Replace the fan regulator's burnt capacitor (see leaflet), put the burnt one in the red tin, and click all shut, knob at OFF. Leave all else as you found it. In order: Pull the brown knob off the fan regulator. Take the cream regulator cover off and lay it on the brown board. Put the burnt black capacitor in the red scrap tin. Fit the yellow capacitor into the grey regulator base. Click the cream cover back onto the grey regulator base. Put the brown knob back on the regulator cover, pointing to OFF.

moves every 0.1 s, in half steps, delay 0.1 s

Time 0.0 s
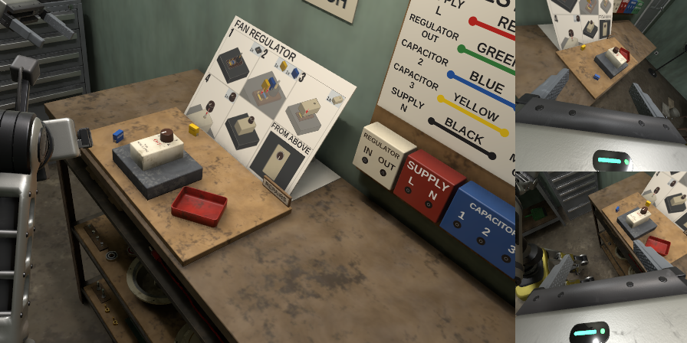C537 R435606396481560578595491530110e442631310 L401621517585543470477478405110e299640513

hold
R505504509498504501500 L505502502499498503500
R510508524496508502500 L513506503501494506500
R519516546490516503500 L523512506502490513500
R528524569487522505500 L533516508501486520500
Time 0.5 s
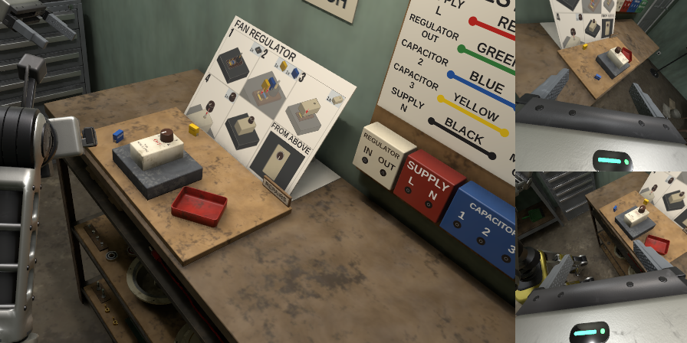C537 R436607399484561577596492527110e443630311 L403622517584546472480478404110e299638514

R532526571487524505500 L535516507501486520500e497412521
R526522561488520504500 L527514504501488515500e503428514
R521518550490518503500 L517512507500488513500
R519516546492518502500 L514512506500486513500e519486511
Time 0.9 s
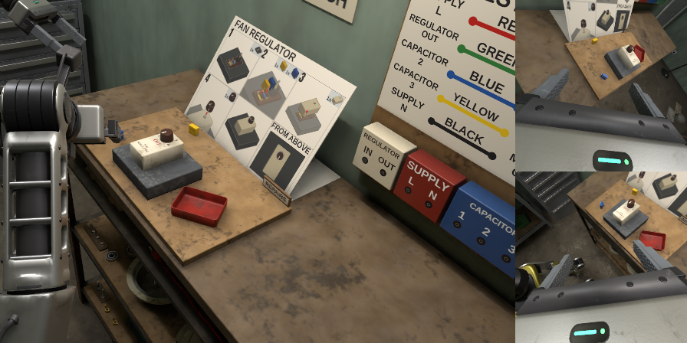C537 R442612413493569572599497512110e451627322 L409626518580557480493477403110e299621518

R524520557488520504460 L521514503502486517474e544518516
R534528577485526505460 L529516496502482521500
R540534592482532505460 L534518492502480526500
R539534595482534505482 L529520487503478528500
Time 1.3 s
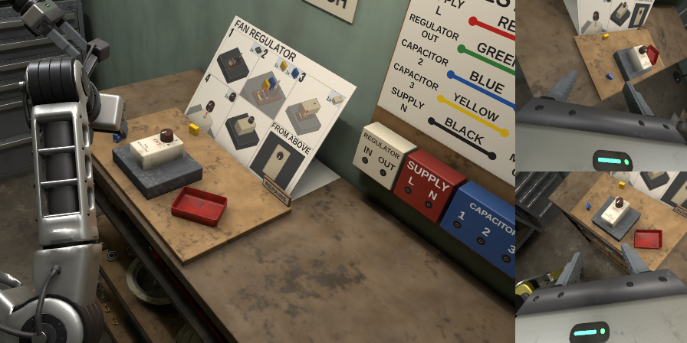C537 R449619430504577564600501492066e458624341 L415630518571570491510478403084e313626522

R539534595480534505500 L523516484503478528500
R541534594481534507500 L519516479501478529500
R539534595483534506500 L514516475501478529500
R538534593482534505500 L509514469502478526500
